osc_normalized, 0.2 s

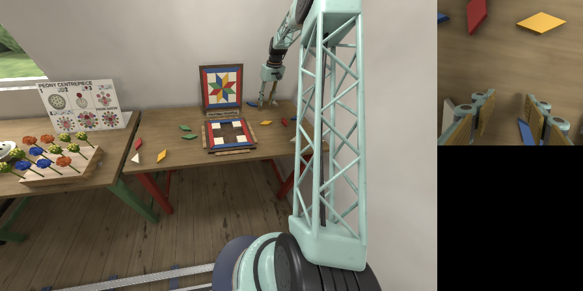R 941 -259 83, -2 -3 -100, -4 100 -3, 52. Base. Camera 58 200 652, 66 -9 -75, -13 -99 0

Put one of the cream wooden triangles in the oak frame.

[0.187, -0.288, -0.020, 0.026, 0.001, 0.012, 0.41, 0.000, 0.000, 0.000]
